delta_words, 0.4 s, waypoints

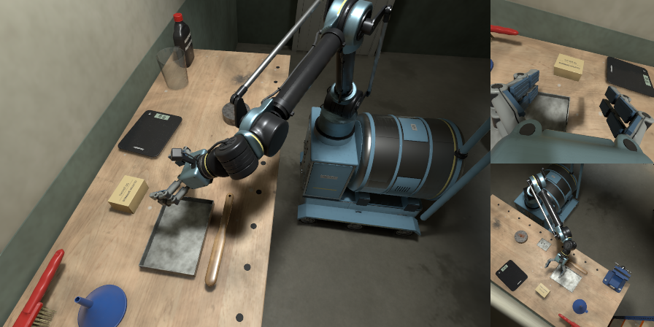R -233 602 418, -81 56 16, 19 0 98, 120. Camera 735, -2 79 61, 100 2 0

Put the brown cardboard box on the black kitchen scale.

R left 108 down 25 away 6 cw 4 tipleft 1
